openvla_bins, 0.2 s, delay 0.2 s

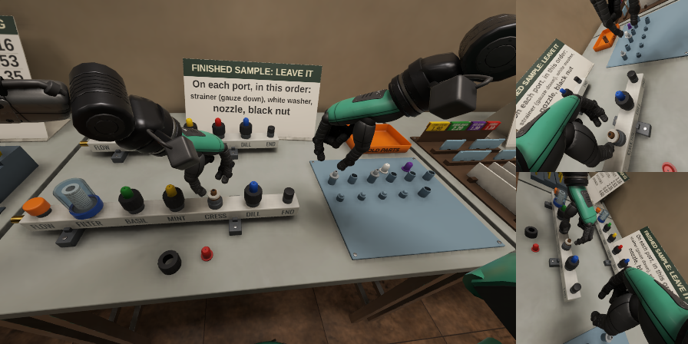R 137 -24 370, -5 72 69, -80 -44 40, 13, tips 15 27 124, 15 66 125, 6 44 74, -10 40 66, -22 39 60. L -91 22 396, -3 73 69, -63 52 -58, 35, tips 15 -22 124, 24 -72 125, 6 -72 125, -10 -40 66, -22 -39 59. Base. Head -19 36. Camera 407, 5 -72 -69

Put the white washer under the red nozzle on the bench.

128 128 128 128 128 128 33 128 128 128 128 128 128 128 128 128 128 128 128 128 128 128 128 133 132 129 127 129 89 128 129 128 128 128 128 128 129 129 128 128 128 128 128 128 128 128 128 128 128
